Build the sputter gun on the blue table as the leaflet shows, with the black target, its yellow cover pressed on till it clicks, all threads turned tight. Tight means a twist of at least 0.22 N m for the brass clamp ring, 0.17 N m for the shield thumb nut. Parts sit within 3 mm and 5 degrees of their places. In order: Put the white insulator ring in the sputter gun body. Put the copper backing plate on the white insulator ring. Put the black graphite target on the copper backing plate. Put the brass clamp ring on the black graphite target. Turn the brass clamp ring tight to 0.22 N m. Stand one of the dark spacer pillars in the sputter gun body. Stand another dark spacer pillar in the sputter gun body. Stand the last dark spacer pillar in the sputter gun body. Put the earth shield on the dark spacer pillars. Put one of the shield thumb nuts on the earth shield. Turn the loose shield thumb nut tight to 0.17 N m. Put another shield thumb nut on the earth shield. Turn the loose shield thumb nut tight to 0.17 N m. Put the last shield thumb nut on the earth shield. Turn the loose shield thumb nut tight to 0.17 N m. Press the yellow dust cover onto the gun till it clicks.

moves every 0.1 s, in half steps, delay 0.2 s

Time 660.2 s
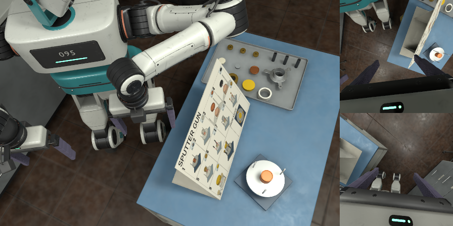C564 R390697311500600500400500490128e319641335 L463693330500600500600500510128e519639378

hold
hold
hold
hold
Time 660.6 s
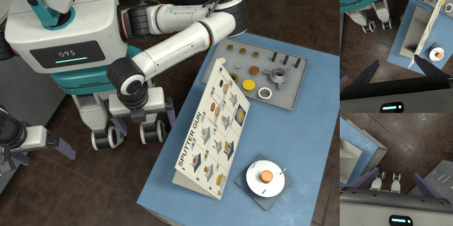C564 R390697311500600500400500490128e319641335 L463693330500600500600500510128e519639378

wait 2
L514502502500494500460
L533506508500484502460
L562510515503470506460
L587514518503460506460
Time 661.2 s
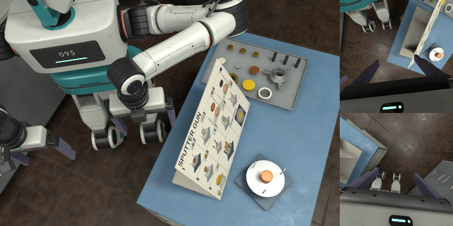C564 R389697311500600500400500490128e319641335 L464693331500600500599500511128e520640378

L603516520503454506500
L607516524505450505500e543550572
L607516524505450505500e534548570
L607516524507450505500e525544561
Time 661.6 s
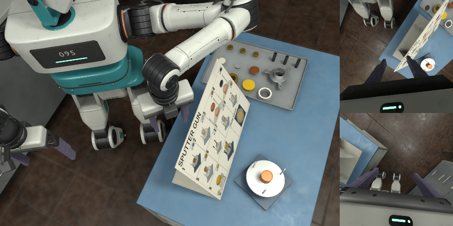C564 R390697311500600500400500490128e319641335 L484697335494600501590505543074e532651394

L607516524509450505500
L609516521509450505500
L609518521509448505500
L607518522508450503500
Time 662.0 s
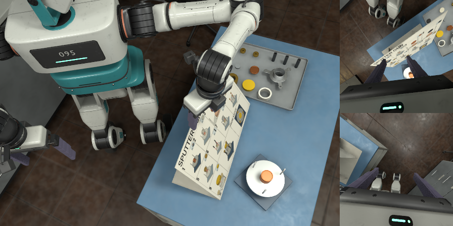C564 R390697311500600500400500490128e319641335 L507700340488599503568506573074e537661406

L605516522508452503500
L597512519508456503500
L572510514508468501500
L545506509506480499500
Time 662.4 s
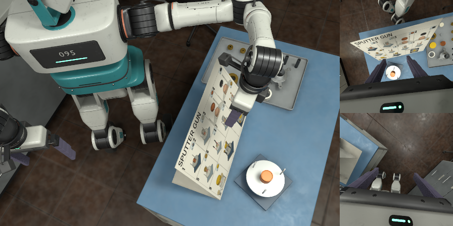C564 R390697311500600500400500490128e319641335 L530704345482598504536503593074e538667412

L521502504502490498500e498494502
hold
hold
hold
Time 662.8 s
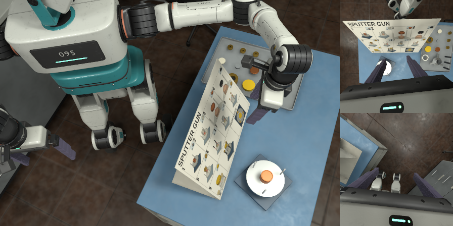C564 R390697311500600500400500490128e319641335 L538705347481598504523500597074e538667412

L505512505502494498500
L512528515501486494500
L522554532500472486500
L527578545500460480500
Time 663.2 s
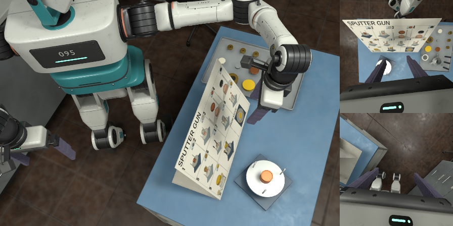C564 R389698311500600500400500490128e319641335 L539707348483598504520499598074e538669414

L533592557500450480500
L538596564500442482500e483560579
L543590574501434488500e476538589
L546582583501428494500e472520588
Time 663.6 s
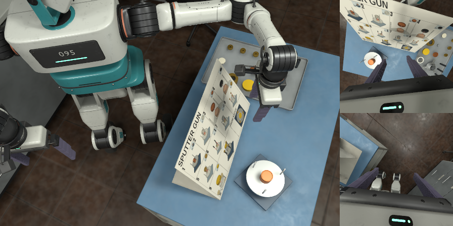C564 R390697311500600500400500490128e319641335 L545724358496600501487499599074e536683430

L547574589500422498500e467516582
L547570593500420500500e464524573
L547568593500418500500e463528563
L545566593500418500500e462526557
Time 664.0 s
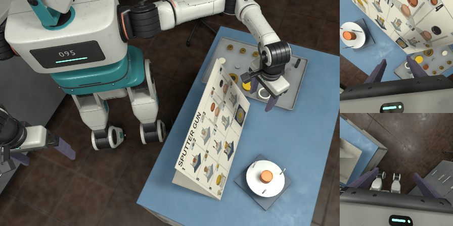C564 R390697311500600500400500490128e319641335 L555742376500600500436500577074e529688448

L542560586500426500500e465524546
L537552572502438500500e471522532
L523542544502460498500
L510536519500482498500
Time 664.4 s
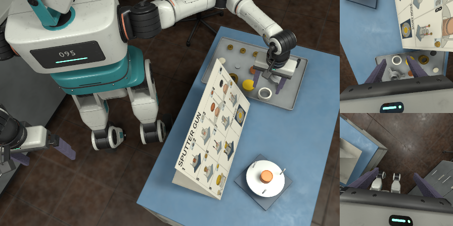C564 R390697311500600500400500490128e319641335 L565756396499600500404499529074e521694457

L503520508
L500506502
hold
hold
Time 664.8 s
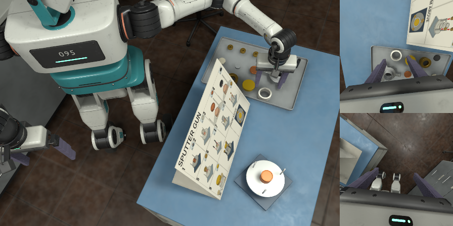C564 R390698311500600500400500490128e319641335 L567762400500600500401500516074e520695459

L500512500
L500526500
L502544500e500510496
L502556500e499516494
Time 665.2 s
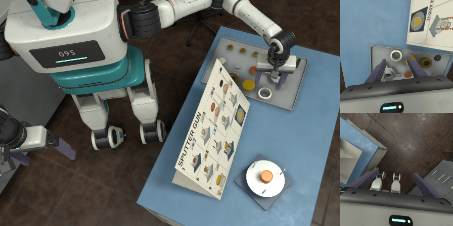C564 R390697311500600500400500490128e319641335 L567764400500600500401500516074e520695459

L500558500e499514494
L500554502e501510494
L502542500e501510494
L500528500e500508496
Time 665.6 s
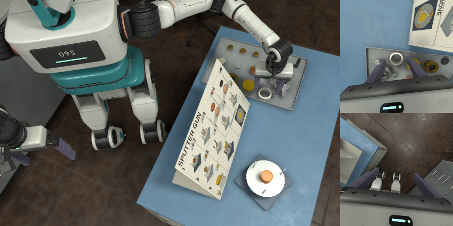C564 R390697311500600500400500490128e319641335 L567775400500600500401500516074e520697458

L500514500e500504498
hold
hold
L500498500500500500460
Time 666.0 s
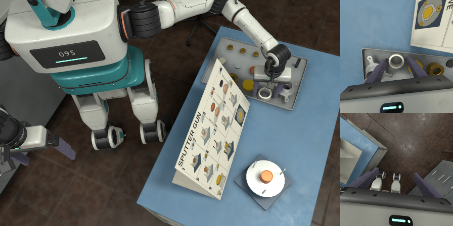C564 R390698311500600500400500490128e319641335 L567781400500600500401500517074e520699457

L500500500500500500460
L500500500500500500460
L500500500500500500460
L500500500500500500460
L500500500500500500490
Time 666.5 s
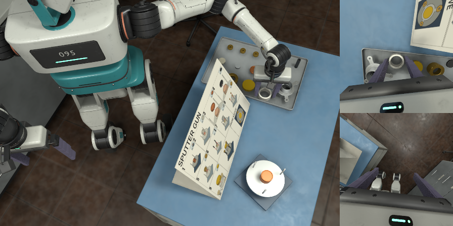C564 R390697311500600500400500490128e319641335 L567781400500600500401500516053e520698457

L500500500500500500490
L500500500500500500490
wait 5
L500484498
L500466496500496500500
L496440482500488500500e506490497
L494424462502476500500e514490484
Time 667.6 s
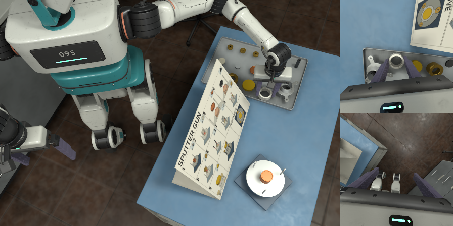C564 R390697311500600500400500490128e319641335 L567777400500600500401500515053e520697457

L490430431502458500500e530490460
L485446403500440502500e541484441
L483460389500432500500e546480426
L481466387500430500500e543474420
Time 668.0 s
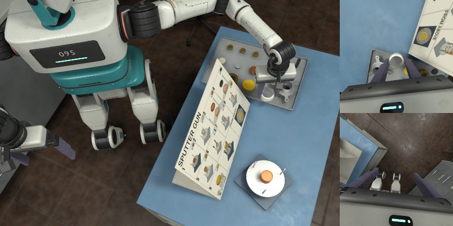C564 R390698311500600500400500490128e319641335 L565763386500600500401500485053e526695450

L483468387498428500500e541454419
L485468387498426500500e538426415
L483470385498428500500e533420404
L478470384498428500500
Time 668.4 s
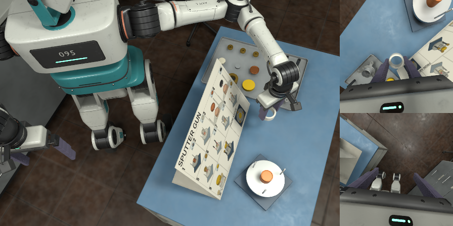C564 R390697311500600500400500490128e319641335 L562756364500600501419500442053e533689436

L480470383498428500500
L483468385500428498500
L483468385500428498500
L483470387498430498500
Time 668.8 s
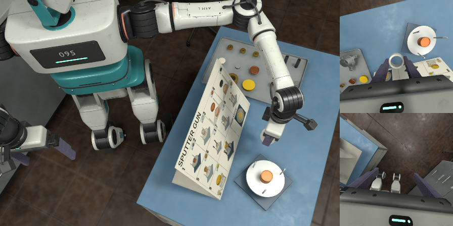C564 R390697311500600500400500490128e319641335 L557749336499600501467500406053e538671407

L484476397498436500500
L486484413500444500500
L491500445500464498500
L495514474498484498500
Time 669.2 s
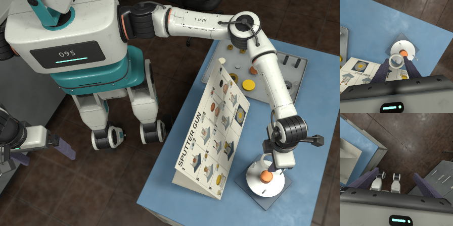C564 R390697311500600500400500490128e319641335 L554744314499600501515501401053e531665384

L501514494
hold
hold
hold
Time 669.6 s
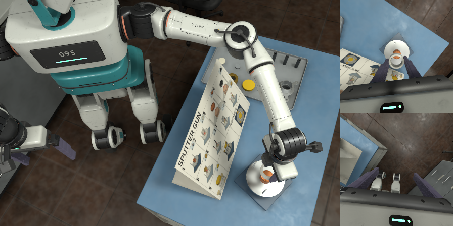C564 R390697311500600500400500490128e319641335 L553746310500600500522500402053e530666381

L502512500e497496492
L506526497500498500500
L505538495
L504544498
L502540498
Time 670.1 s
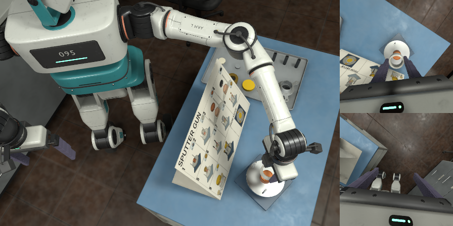C564 R390697311500600500400500490128e319641335 L554750310500600500523500403053e529667379

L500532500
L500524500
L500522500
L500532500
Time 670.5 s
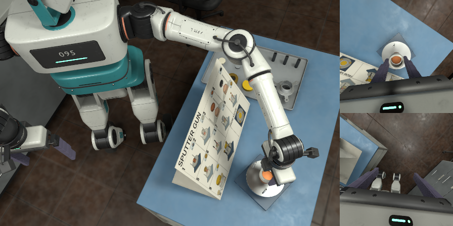C564 R390698311500600500400500490128e319641335 L554757310500600500523500403053e529670378

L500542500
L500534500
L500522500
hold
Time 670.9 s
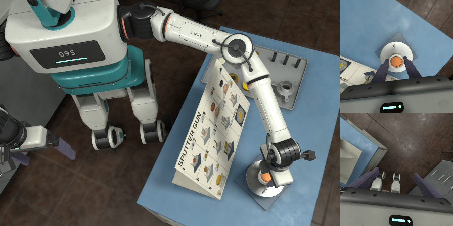C564 R390697311500600500400500490128e319641335 L554766310500600500523500403053e528674376

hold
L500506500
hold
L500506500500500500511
